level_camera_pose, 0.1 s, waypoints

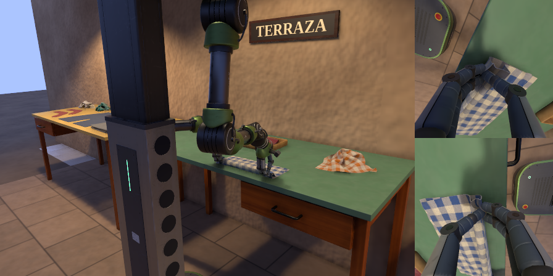R 248 525 1297, 12 98 12, -71 17 -68, 0, tips 0 -7 146, 12 4 147, -12 4 147. L 43 524 1503, 12 99 12, 32 -15 93, 0, tips 0 5 145, 12 -5 147, -12 -5 147. Base. Camera 1355, -1 26 96, 100 4 0
R562631574512598512429517432000t500500500i500500500m500500500 L511631626512599512532485593000t500500500i500500500m500500500 B500500500

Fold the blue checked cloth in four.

R561633574512598512429517432001t500521489i500486493m500484492 L510633625512598513532484593000t500481490i500516492m500515493
